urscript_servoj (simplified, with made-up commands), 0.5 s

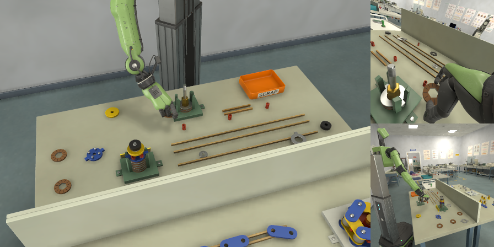R joints -44 45 60 21 76, 138 -523 861, 14 22 -97, 88 -47 2, 30, tips 15 15 108, 16 78 107, 7 44 65, -10 41 57. Torso joints 937. Base. Camera 636 -1286 1749, -34 60 -72, 88 48 -1
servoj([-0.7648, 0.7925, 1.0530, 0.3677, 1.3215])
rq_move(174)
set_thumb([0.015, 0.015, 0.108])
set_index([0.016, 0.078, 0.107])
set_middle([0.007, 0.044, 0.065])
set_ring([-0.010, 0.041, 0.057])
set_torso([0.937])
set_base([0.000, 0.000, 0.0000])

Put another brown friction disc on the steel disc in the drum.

servoj([-0.9439, 1.0393, 1.4232, 0.2863, 1.2999])
rq_move(214)
set_thumb([0.016, 0.020, 0.107])
set_index([0.016, 0.074, 0.106])
set_middle([0.007, 0.045, 0.064])
